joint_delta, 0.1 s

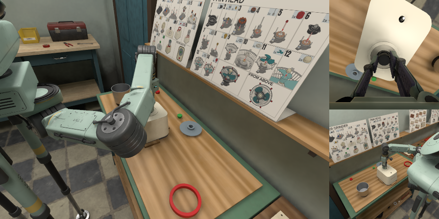R joints 61 103 -69 119 -68 101 -142, 614 5 169, 0 0 -100, -40 91 0, 29. Torso joints 620. Base. Camera 365 -591 615, 40 71 -58, 88 -47 3

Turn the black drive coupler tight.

R517546478499526457740494 T499 B500500500
